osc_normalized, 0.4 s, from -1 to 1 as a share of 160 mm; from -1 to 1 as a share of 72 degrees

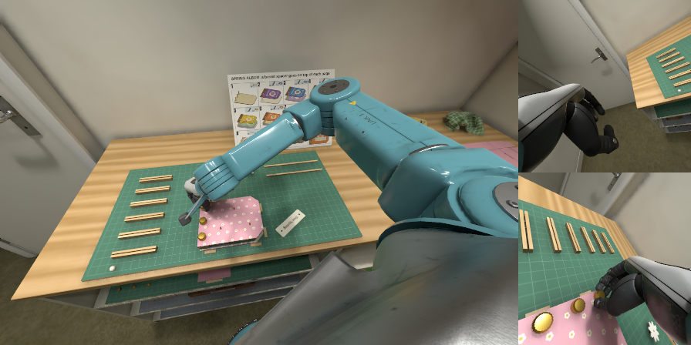R 476 -95 57, 0 1 -100, 99 11 0, 11, tips 14 34 124, 24 60 125, 6 61 125. L 362 417 355, 0 0 -100, -100 0 0, 13, tips 17 -27 107, 17 -67 108, 6 -44 74. Base. Head -37 47. Camera 141 -48 518, 54 -41 -73, -60 -80 0

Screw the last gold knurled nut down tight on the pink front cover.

[-0.001, 0.002, -0.005, 0.006, 0.006, -0.640, 1.00, 0.011, -0.001, 0.005, 0.000, 0.000, 0.000, 0.000, 0.000, 0.000, 0.000, 0.000, 0.000, 0.000, 0.000, 0.000, 0.73, 0.000, 0.000, 0.000, 0.000, 0.000, 0.000, 0.000, 0.000, 0.000, 0.000, 0.000, 0.000, 0.000, 0.000]
